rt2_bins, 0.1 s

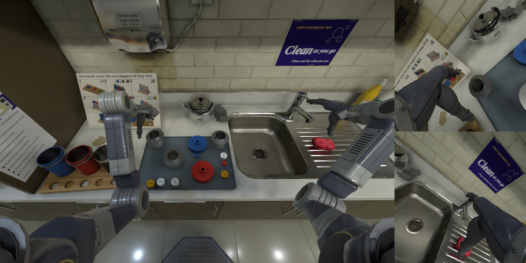R 540 -484 223, 21 0 -98, 98 1 21, 96, tips -12 -11 117, 26 138 102, 4 140 113, -16 134 108, -36 121 88. L 565 232 171, -1 12 -99, -99 10 2, 96, tips 16 14 122, 21 -107 124, 4 -108 125, -13 -109 121, -28 -107 101. Base. Head 0 49. Camera 112 -1 651, 66 0 -75, 0 -100 0

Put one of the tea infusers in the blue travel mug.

0 128 128 128 128 128 128 0 128 128 128 128 128 128 128 128 128 128 128 128 128 128 128 132 122 128 121 127 124 0 128 128 128 128 128 128 128 128 128 128 128 128 128 128 128 128 128 128 128 128
